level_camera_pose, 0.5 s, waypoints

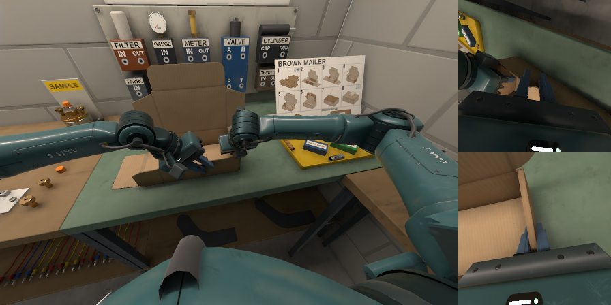R 17 365 413, -9 83 55, 97 -4 22, 10. L -68 335 304, 53 81 27, -79 58 -18, 19. Base. Head -13 42. Camera 397, 0 67 74, 100 0 0
R504591353491583555597496522010 L483584326553581527421558482019 B500500500 E500500

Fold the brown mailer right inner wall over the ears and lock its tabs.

R505597353494584554597492522007 L483584325553581527421558480020
